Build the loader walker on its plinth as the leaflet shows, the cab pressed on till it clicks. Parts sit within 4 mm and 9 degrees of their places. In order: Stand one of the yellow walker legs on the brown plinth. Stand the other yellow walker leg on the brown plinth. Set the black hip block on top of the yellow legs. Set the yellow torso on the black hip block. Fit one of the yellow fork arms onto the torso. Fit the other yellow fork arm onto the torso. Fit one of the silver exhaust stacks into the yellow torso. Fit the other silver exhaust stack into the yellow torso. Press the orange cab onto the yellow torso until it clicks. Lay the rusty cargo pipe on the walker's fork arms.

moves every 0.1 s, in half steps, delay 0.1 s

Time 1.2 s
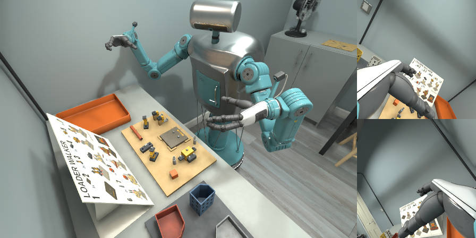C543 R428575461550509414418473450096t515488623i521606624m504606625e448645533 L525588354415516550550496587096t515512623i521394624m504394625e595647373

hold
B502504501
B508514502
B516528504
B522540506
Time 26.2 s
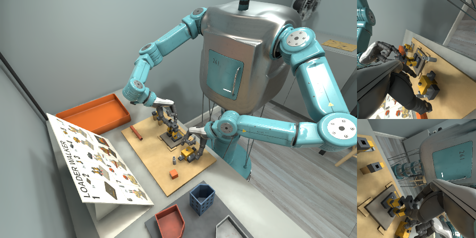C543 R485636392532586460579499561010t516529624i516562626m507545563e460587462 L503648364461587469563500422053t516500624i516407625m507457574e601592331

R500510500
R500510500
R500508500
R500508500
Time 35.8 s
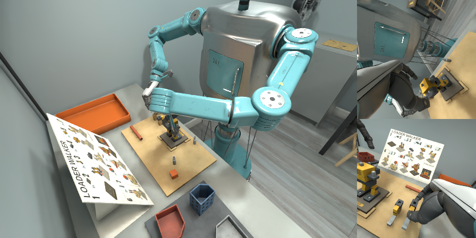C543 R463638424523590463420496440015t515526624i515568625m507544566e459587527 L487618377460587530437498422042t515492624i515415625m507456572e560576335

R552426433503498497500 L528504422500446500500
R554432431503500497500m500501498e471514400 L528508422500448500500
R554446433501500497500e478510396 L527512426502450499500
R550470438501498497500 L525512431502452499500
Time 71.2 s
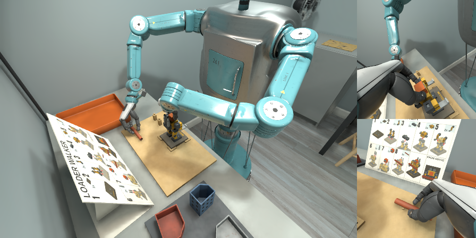C543 R437657401538585462423506437004t515533624i516560626m506543574e447564483 L485624391516597517562503421015t516475624i515435626m507455563e557584339

R500508500i500497499 L499494498i500492499
Rt500505498i501493497m500500499 L499486498t499503500i500494500m500502507e499486496
Rt500510497i502489496m500500497 L504466492i500497500m500502508e503480491
Rt500511497 L509452482502496499500t499500500m500501507e512474484
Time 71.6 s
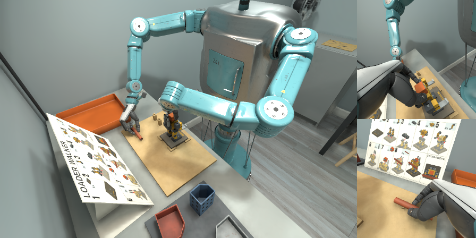C543 R436658401537585462423506437004t516532624i516558625m506544573e447564483 L485622391516597516562503421022t516479624i515428625m507457568e557581338

Rm500500497 L522458457503480497500m500499504
R503500501m500500497 L534474435506462492500m500499502
R503476501t499510497m500500497 L541492424508450491500
R502446499499500503500 L541506424510444491500m500500501
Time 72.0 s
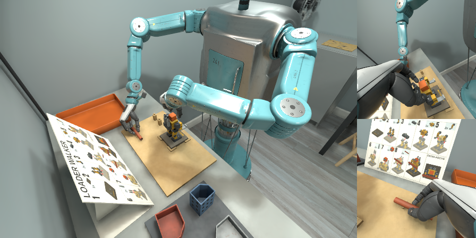C543 R437657401538585462423506437003t516533624i516558625m506544569e447562483 L491614381516596522576503435022t515479624i515428625m507456573e570578331

R504414501494500508500m500500497e500426513 L541512424510442493500
R505422503495500510500e501438523 L538514429510446493500
R503458501 L526510456507466496500
R500490500499498503500t502510497m500500497
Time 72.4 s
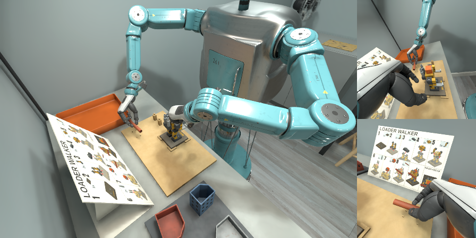C543 R437642401533585460422500437003t514533624i516558625m506544566e447550486 L499617366509593535596502471022t515479624i515428625m507456574e588578327

hold
L498502501
R502494499m500501498 L501500497t500502500i500498500
R504474501496500499500 L508492485502496499500
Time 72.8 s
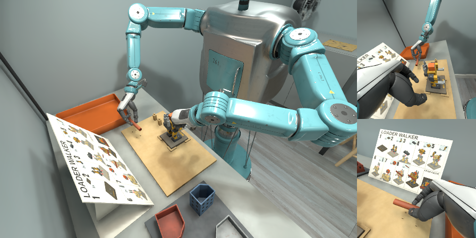C543 R437642402533585460423499436003t515533624i516558625m506544564e447550486 L499617366509593535596502471022t515479624i515428625m507456574e588578327

R508452504492498500500 L518484469502490499500
R521436508479494507500 L527494454503476497500
R538434513468490512500 L533510444507462496500
R557444520460486519500 L533520444510456497500e569488499
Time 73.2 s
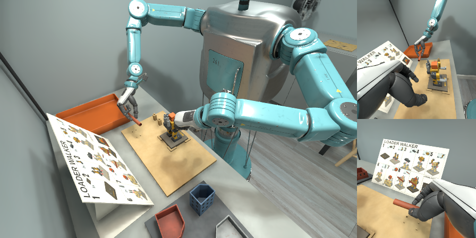C543 R440631402531582452425490435003t515533624i516558625m506545562e447549498 L503615358505592538599501484025t515481624i515426625m507456574e597577326

R570454524455484525500 L531524446510456499500
R582468529459484530500e515582594 L529522453508462500500
R591480528463486537500e521588573 L527520458508468500500
R597492528466490540500e519578548 L522518464506478500500
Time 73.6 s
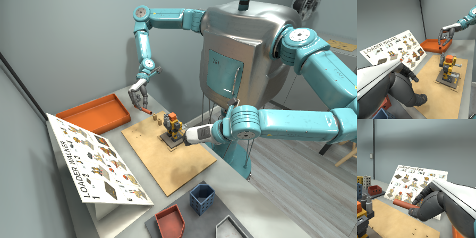C543 R455622407523570433438457434003t515533624i516558625m506545562e449564517 L509620348494589544599500514025t515481624i515426625m507456574e610574327

R601498527469492541500e515566520 L518518469502486499500
R605498519470496539500e509564495 L510510480500494500500
R606500511469502535500e512582479
R603500495467510529500t503510497e517602448
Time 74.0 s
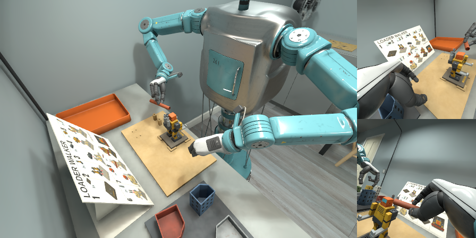C543 R479621411504556417459425448003t515533624i516558625m506545562e452579517 L512622342490588545597500523025t515481624i515426625m507456574e613574327

R596502478465520523500
R573512460476528518500 L500502500
R549524449488530516500
R524542455498524513500
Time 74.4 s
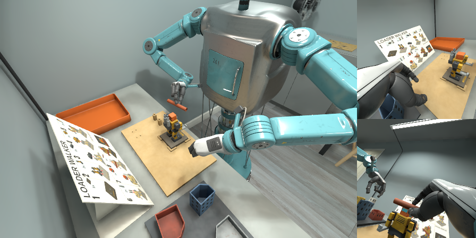C543 R493622405484540410464413467003t516533624i516558625m506545562e459602499 L512623342490589545597500522025t515481624i515426625m507456574e613574327

R505556469503518510500e533544452
R492554482504510505500e520524471
R490544488
R494526494
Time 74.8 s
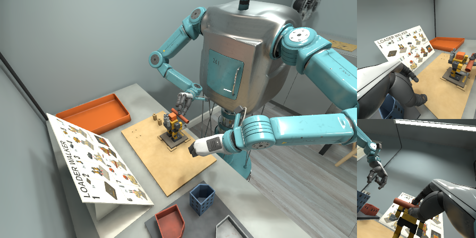C543 R494632399472539413466411471003t516533624i516558625m506545562e465609492 L512623342490589545597500522025t515481624i515426625m507456574e613574327

hold
hold
hold
R498500501498502501500
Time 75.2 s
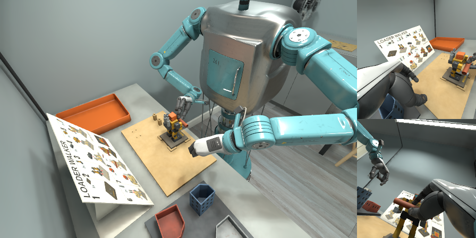C543 R493634398472540413466411470003t516533624i516558625m506545562e465609492 L512623342490589545597500522025t515481624i515426625m507456574e613574327

R500504500495504497500
R502506499
R500508500497502499500
R498508501
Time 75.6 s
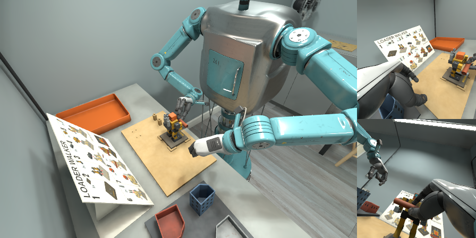C543 R493635398470538412464410474003t516533624i516558625m506545562e466611492 L512623342490589545597500522025t515481624i515426625m507456574e613574327

R500508500
R500508500
R500508500
R501508502
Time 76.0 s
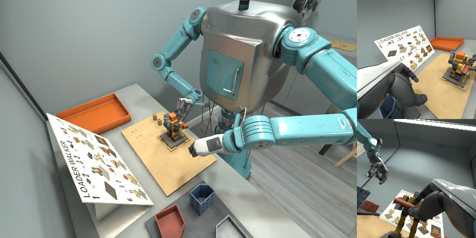C543 R493637398470537412464410474003t516533624i516558625m506545562e467612492 L512623342490589545597500522025t515481624i515426625m507456574e613574327

hold
R500500500
hold
hold
Rt500505499i500495499
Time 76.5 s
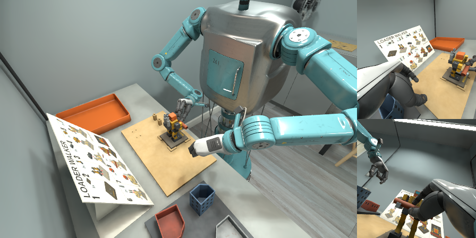C543 R493637399470538412464410474003t516533624i516558625m506545562e467612492 L512623342490589545597500522025t515481624i515426625m507456574e613574327

Rt499500500i500499500
Rt500499500i500501500
Rt500499500i500501500
Rt501498500i500502500
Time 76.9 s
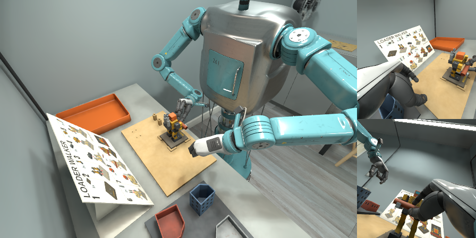C543 R493637399470538412464410474006t515531624i516560626m506545562e467612492 L512623342490589545597500522025t515481624i515426625m507456574e613574327

Rt501497500i500503500
R502498506t500495500i500507500m500499504
R504496511t499497500i499506500
R509492520m500499508
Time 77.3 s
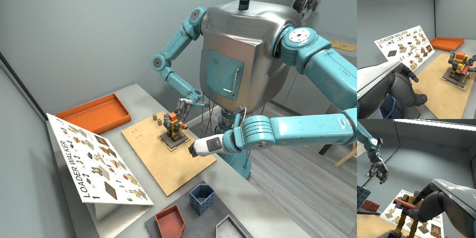C543 R493637400470538412464410474013t516527624i516565626m506544565e467612493 L512623342490589545597500522025t515481624i515426625m507456574e613574327

R510486532m500500505
R502480547m500500503e487486533
R491476557m500500502e480476544
R474476565m500500502e477464560
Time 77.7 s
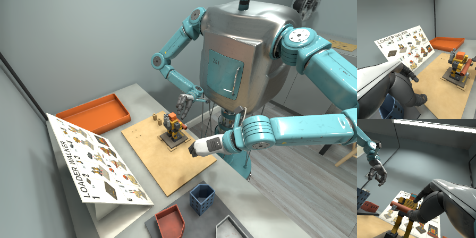C543 R494634407471538412464410474014t515527624i515567626m506544570e465609500 L512623342490589545597500522025t515481624i515426625m507456574e613574327

R462480571m500500502e476456570
R450482574m500500502e478446576
R447484571m500500502e487446586
R455488558m500500502e500458580
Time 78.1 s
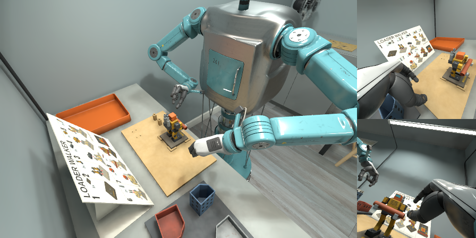C543 R485629423471538412464411473013t515527624i515567626m507543573e460598516 L512623342490588545597500522025t515481624i515426625m507456574e613574327

R467492542
R484496522
hold
hold
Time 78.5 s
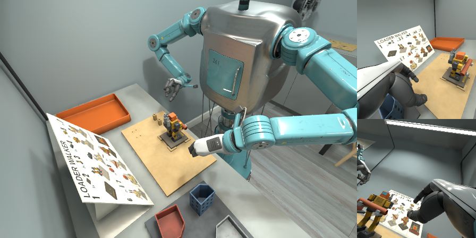C543 R480628430471538412464410474013t515527624i515567626m507543574e461594524 L512623343490589545597500522025t515481624i515426625m507456574e613574327

hold
R498500501
hold
hold
hold
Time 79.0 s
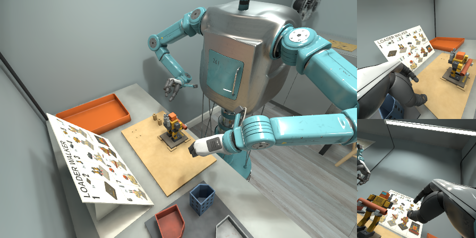C543 R480628430470538412464410474013t515527624i515567626m507543574e461594524 L512623342490589545597500522025t515481624i515426625m507456574e613574327

hold
hold
hold
hold
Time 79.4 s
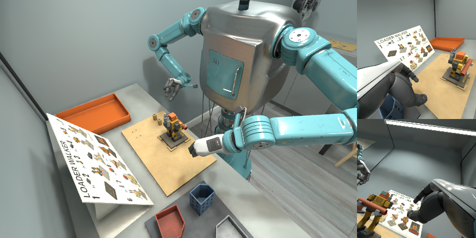C543 R480628430470538412464410474013t515527624i515567626m507543574e461594524 L512623342490589545597500522025t515481624i515426625m507456574e613574327

hold
hold
hold
hold
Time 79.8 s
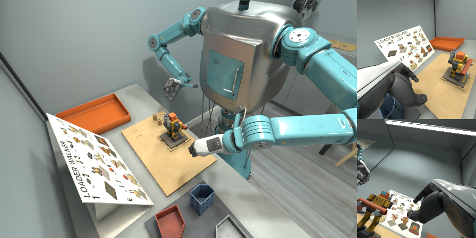C543 R480628430470538412464410474013t515527624i515567626m507543574e461594524 L512623342490589545597500522025t515481624i515426625m507456574e613574327

done
